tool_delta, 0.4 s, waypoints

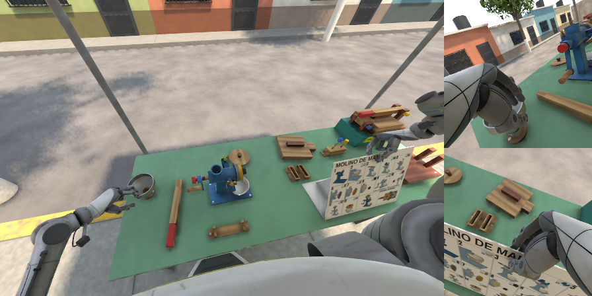R 662 512 393, -24 87 -44, -18 40 90, 10, tips 16 34 134, 26 60 135, 8 61 135, -11 46 62. L -375 621 245, 38 87 30, -32 43 -85, 21, tips 16 -33 133, 25 -69 135, 7 -71 135, -11 -44 70. Base. Head -12 49. Camera 761, 0 75 66, 100 0 0

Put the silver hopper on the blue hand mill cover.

R500500500500500500527t498489501i500516500m499515500r501498509 L432493474495482523505t499503501i501497501m500499501r500501501 B500500500 E500500
